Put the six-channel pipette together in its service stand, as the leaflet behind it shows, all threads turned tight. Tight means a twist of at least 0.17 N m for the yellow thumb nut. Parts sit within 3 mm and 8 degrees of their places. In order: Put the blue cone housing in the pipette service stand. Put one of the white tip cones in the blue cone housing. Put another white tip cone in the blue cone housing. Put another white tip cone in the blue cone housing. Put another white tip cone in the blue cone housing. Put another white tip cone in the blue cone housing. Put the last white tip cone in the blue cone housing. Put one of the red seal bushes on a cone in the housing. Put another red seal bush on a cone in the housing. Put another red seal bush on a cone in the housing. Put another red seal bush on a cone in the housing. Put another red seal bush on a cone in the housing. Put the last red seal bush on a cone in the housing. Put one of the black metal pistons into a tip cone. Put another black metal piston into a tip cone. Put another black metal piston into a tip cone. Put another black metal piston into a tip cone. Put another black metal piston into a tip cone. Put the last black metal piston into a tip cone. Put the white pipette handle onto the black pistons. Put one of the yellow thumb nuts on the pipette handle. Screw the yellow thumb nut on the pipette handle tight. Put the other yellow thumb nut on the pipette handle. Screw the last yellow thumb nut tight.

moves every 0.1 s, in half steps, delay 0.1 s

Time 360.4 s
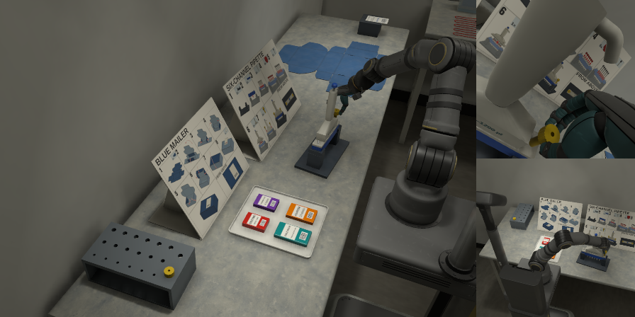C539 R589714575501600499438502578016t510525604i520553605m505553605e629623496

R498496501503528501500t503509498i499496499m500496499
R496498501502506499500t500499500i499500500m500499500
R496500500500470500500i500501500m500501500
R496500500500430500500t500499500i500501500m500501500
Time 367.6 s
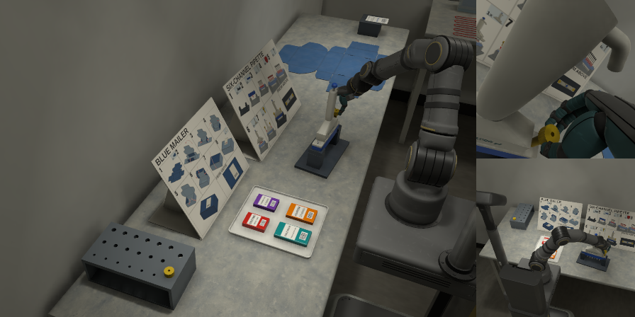C539 R589714575500600500445500584016t509525603i520553605m505554605e628622495

hold
hold
hold
Rt504515495i499493497m500493497
Rt501500500i500499500m500499500
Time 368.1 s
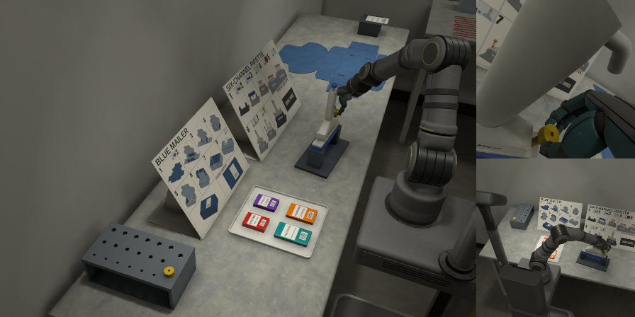C539 R589714575500600500448500585016t510525604i520553605m505554605e627621494

Rt500499500i500501500m500501500
Rt500499500i500502500m500502500
R498500501t500499500i500502500m500502500
Rt501498500i500503500m500503500
Rt502495500i500505500m500505500
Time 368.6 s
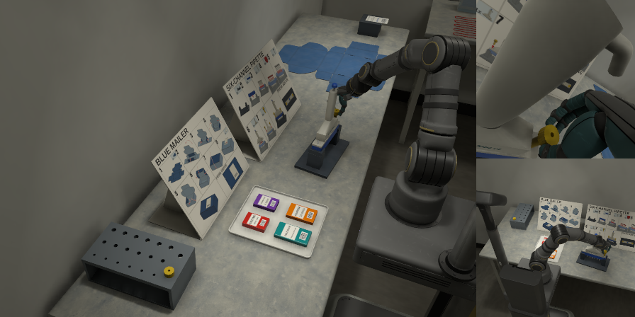C539 R589714575500600500448500585022t509522604i520556605m505556605e627621494

Rt503495500
Rt502497500
hold
hold
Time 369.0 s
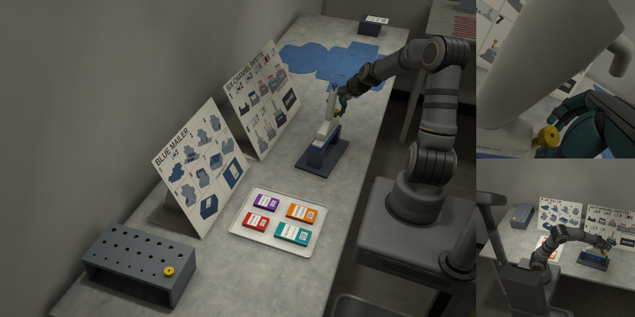C539 R589714575500600500448500585031t512517604i520560605m505561605e627621494

R499502498499464498500t501501500i500501500
R497502499499428498500i500500501m501500500
R501498502500398500500
R501494504501388502500
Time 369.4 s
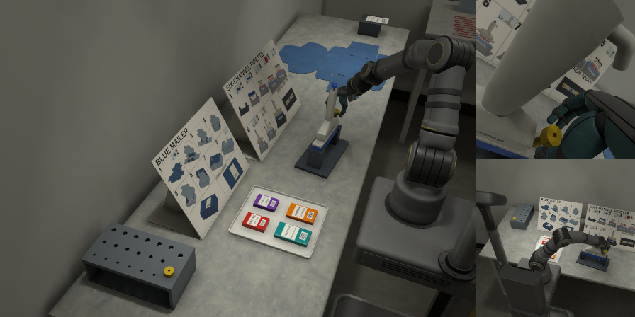C539 R589715575502600499425502566030t513518604i520561606m506561605e635626499

R501494502499386503500t500500501
R501498502499386503500
R500500500499384503500
R500500500501390502500
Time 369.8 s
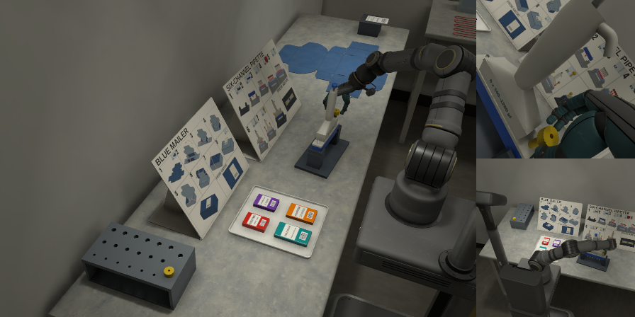C539 R589714575501600500400501507030t513518605i520560606m506561605e643638509

R502502499500420500500
hold
hold
hold
